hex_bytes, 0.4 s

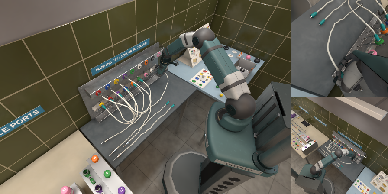R 162 838 1001, 36 72 59, -68 64 -37, 0, tips 18 38 106, 20 54 108, 7 45 63. Base. Camera 983, 1 75 66, 100 -1 0

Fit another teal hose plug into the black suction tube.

7437D682A7B071457AFFF800800800800800800800800800800800800
